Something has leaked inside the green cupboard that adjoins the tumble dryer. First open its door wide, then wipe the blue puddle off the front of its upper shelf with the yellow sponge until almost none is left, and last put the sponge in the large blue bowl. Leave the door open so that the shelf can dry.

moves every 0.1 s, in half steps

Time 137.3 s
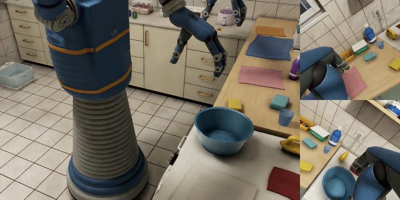C533 R544616501500600500590500457153t526483696i537667699m507668700r478668694e419498482 L593609619500600500410500543154t527517696i537333698m507332700r478331694e529515736

R497498501 L497496501
Ri499500500m500497500
Ri496500500m500469498r500484502
Ri493500499m501430477r500434490
R496496499i491500499m503414440r502406454 L496498499
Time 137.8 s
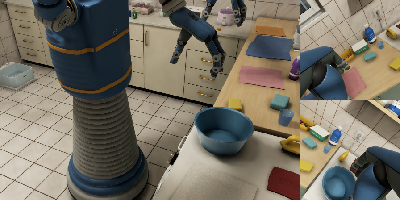C533 R544616501500600500590500457141t526483696i533666698m507633695r478644695e419498482 L594609619500600500410500543154t527517696i537333698m507332700r478331694e529516736

Rm503437432r504419417
Rm503473451r504463426
hold
Rm500498490r500500488
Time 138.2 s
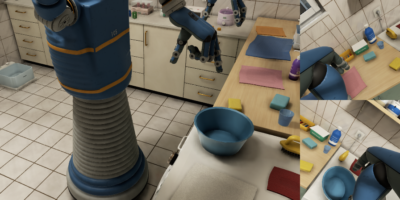C533 R544616501500600500590500457110t526482696i527667697m511570627r482565610e419498482 L593609619500600500410500543154t527517696i537333698m507332700r478331694e529515736

Rm500500493r500500497
hold
R499500502503498499500t500506502i500486502
R500504507509496497500t500512502i500481502 L497496501499502497500
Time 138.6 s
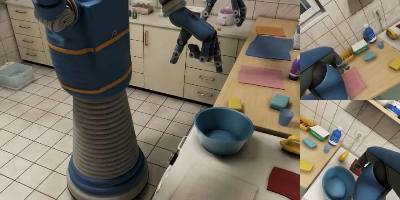C533 R544616501500600500591500458108t527483697i527663698m511570620r482565607e419499482 L593609619500600500410500543154t527517696i537333698m507332700r478331694e529515736

R503510514517492492500i500483501 L496496499499504497500
R502518521527490489500t500512500i500487500 L496496499498506496500
R505524525535486488500t500510499i500487500 L496496499496508495500
R507528529541484487500t500510499i500487500 L494496501496510495500
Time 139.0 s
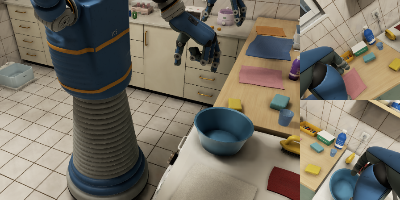C533 R545619505504599513593502463080t527500698i527641700m511570620r482565607e417505474 L593609619502600499411503545154t527517696i537333698m507332700r478331694e529517738

R509530533543484483500t500512500i500487500e485602409 L494496501496510495500
R510532538542484481500t500513500i500487500 L497496501496510495500
R510536541544484479500t500513500i500488500 L496498502496510495500
R513540548543484476500t500511500i500488500 L496498502496510495500
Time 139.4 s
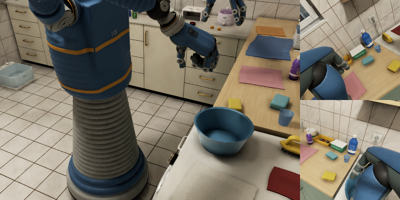C533 R548625512510592537596500473057t527515698i527624700m511570620r482565607e413521460 L593609618505600496414506551154t527517696i537333698m507332700r478331694e528519742

R514544551541484475500t500511500i500489500 L496498502496510495500
R515546556541486472500t500511500i501489500 L496496502496508495500
R515546556538488473500t500510500i500496500 L496496502498508496500
R513542552534492475500t500510500i500496500 L496496502498508496500
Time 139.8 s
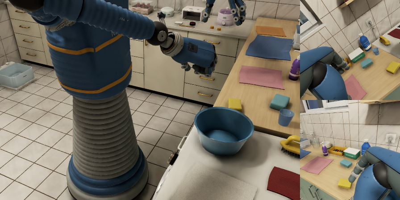C533 R552632523517580558598492482038t527528698i528613700m511570620r482565607e414541450 L593609619508599494417510555154t527517696i537333698m507332700r478331694e528522745

R512538547529496479500t500511500i500496500 L496498502498506496500
R510534546524496480500t500502500i500498500 L496498502498506496500
R513536555508490481500t500507499i501490499m500500497r500500497 L496498502498506496500
R518538566491484482500t500505500i500499500m500500501r500500499e580508518 L496498502498508496500
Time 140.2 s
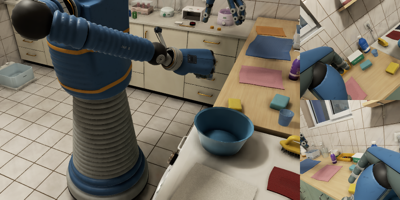C533 R554638531523569568597483485028t527535698i528609700m511570619r482565606e417557445 L593609619510599492420513559154t527517696i537333698m507332700r478331694e527524748

R518532569475480483500t500509499i500494499m500500499r500500498e601446543 L496498502496510495500
R517528563466478486500t500500501i499503501m500500502r500500502e607414559 L498498503496510495500
R515524556461476486500t500501500i500498500m500501500r500500501e603410569 L497498505495510497500
R514524558461476486500t500499501i500503501m500500501e603418576 L496496502495510497500
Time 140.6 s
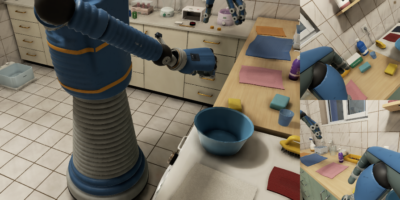C533 R558644541521577559596472502022t527540698i528607700m511570619r482565606e433546454 L593609619513599490424516563154t527517696i537333698m507332700r478331694e527527751

R513530562463474484500e604430581 L496496502496510495500
R515534566464474482500e606446585 L496496499496508495500
R517538570464472478500i499501500e607456591 L496498502496506495500
R517542575467472477500 L496498499497504498500
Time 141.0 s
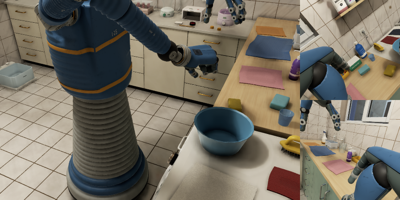C533 R561651552522587545591465523022t527541698i528609700m511570620r482565606e450534468 L593609619515598487428520566154t527517696i537333698m507332700r478331694e526531754

R517542577468472476500 L496498499
R517544577469474474500 L496496499498502499500
R516544576470474472500
R516544576470474472500 L496496499
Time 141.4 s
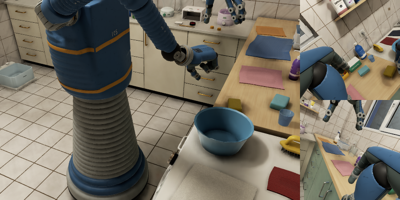C533 R565659564529590533579458545023t527541698i528609700m511570620r482565606e466529485 L593609619515598486429521567154t527517696i537333698m507332700r478331694e526532755

R516546576470474472500
R514546578472474471500
R516548579470476470500
R516550579471478468500
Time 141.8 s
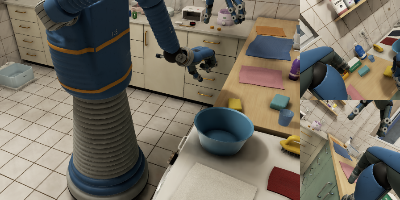C533 R569667577540589523563456564023t527541698i528609700m511570620r482565606e480530502 L593609619515598486429521567154t527517696i537333698m507332700r478331694e526532755

R517550582472480466500
R515552583472480466500
R515554583473482465500
R517554582472482464500
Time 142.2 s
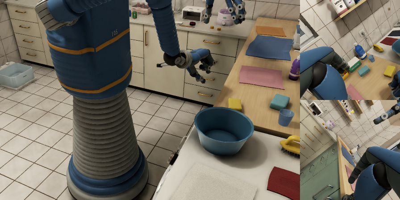C533 R574676590555583514546457578023t527541698i528609700m511570620r482565606e492536522 L593609619515598486429521567154t527517696i537333698m507332700r478331694e526532754

R515556583472484464500e551572584
R514554582473486462500e546590553
R514558578473488462500e540604527
R513560570473490462500e536616518
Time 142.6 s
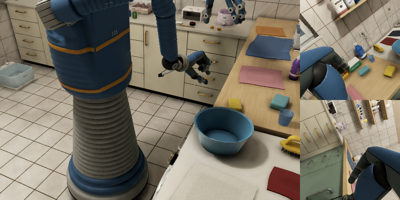C533 R578686604570571507529462588023t527541698i528609700m511570620r482565606e500549534 L593609619515598485429521567154t527517696i537333698m507332700r478331694e526531754

R514568558470494462500e531622512
R510574548470496462500e526632508
R511586534469498464500e519644504
R509592523468502466500e514656497
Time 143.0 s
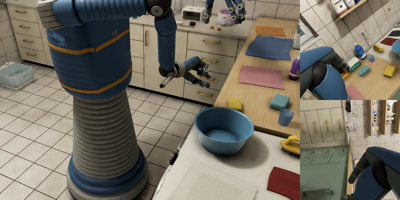C533 R582698613584554497520474595023t527541698i528609700m511570620r482565606e504570536 L593609619515598485429521567154t527517696i537333698m507332700r478331694e526532754

R506594512470506470500e503662492
R505592503473508472500e492664487
R504578498479508478500e486642485
R501564496482506483500e481620482
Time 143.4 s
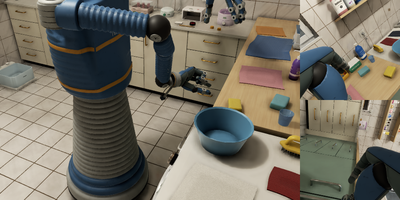C533 R584712614592537485521488597023t527541698i528609700m511570620r482565606e504596536 L593609619515598485429521567154t527517696i537333698m507332700r478331694e526531754

R499538494490504490500e484580484
R498516496e491540489
hold
R498500496
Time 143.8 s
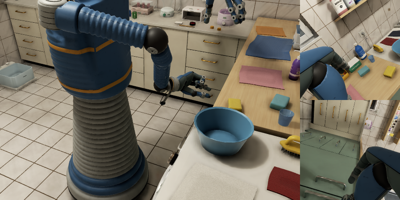C533 R584717614593532482522491597023t527541698i528609700m511570620r482565606e502605534 L593609619515598485429521567154t527517696i537333698m507332700r478331694e526532754

hold
hold
hold
hold
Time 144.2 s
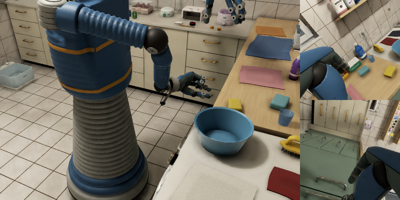C533 R584718614593532482522491597023t527541698i528609700m511570620r482565606e502605533 L593609619515598485429521567154t527517696i537333698m507332700r478331694e526532754

R497494498 L492494497
hold
R497494498
hold
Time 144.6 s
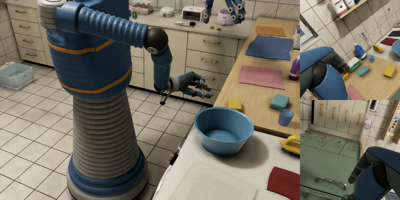C533 R584717613593532482522491597023t527541698i528609700m511570620r482565606e502605533 L593609619515598485429521567154t527517696i537333698m507332700r478331694e526531754

hold
R500514500496506495500e491538503
R504532501491512492500e481578506
R508558503487520487500e465624512
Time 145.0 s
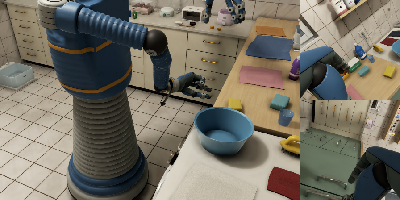C533 R585719613593530479524493597023t527541698i528609700m511570620r482565606e501609533 L593609619515598485429521567154t527517696i537333698m507332700r478331694e526531754

R512572501485524483500e456644533
R513582499484526481500e443658548
R519578494482526480500e439646565
R535562485487518487500e451604556
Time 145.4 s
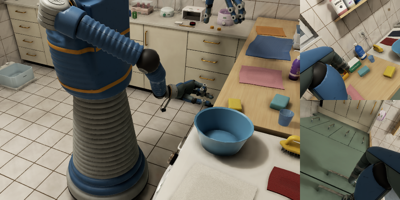C533 R588732612591518462539498592023t527541698i528609700m511570620r482565606e493634540 L593609619515598485429521567154t527517696i537333698m507332700r478331694e526531754

R553540473e472558541
R565520465498502499500e490522522
R565512465
R554506471
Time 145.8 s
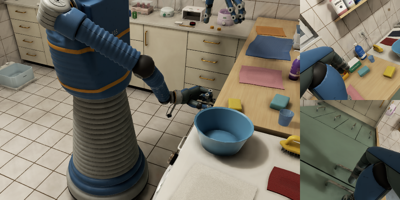C533 R598738607589513457544500590023t527541698i528609700m511570620r482565606e489642546 L593609619515598485429521567154t527517696i537333698m507332700r478331694e526531754

R538502480
R520498489
hold
hold
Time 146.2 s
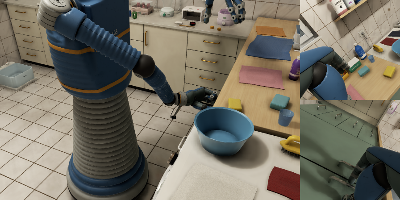C533 R603738605589514458543500590023t527541698i528609700m511570620r482565606e489641547 L593609619515598485429521567154t527517696i537333698m507332700r478331694e526531754

hold
Rt500506500i501494500
Ri501493500
Rt500506500i501493500
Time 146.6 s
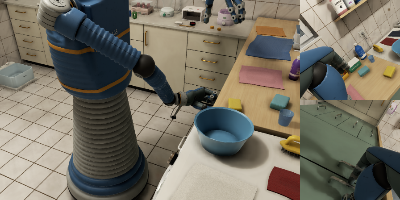C533 R603739605590514458543500590016t527545698i528605700m511570620r482565606e489641546 L593609619515598485429521567154t527517696i537333698m507332700r478331694e526531754

Rt499505500i500493500
Rt499505500i500494500
Rt500505500i501493500
Rt500506500i501493500
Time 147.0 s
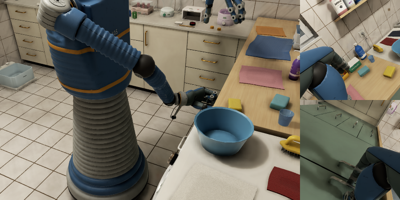C533 R603738605590514458543500590006t526551698i529597701m511570620r482565606e489641546 L593609619515598485429521567154t527517696i537333698m507332700r478331694e526531754

Rt500506500i501493500
Rt500506500i501493500
Rt500506500i501493500
Rt500506500
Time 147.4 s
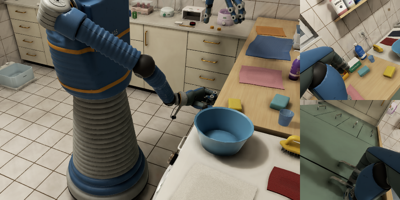C533 R603738605590514458543500590000t527558698i530590701m511570620r482565606e489641546 L593609619515598485429521567154t527517696i537333698m507332700r478331694e526531754

Rt500506499i500499499
Rt500506500
R488496499500498500500t500504498i501491497m500500499r500500499
R478496504500494500500t501511496i503482495m500500496r500500496
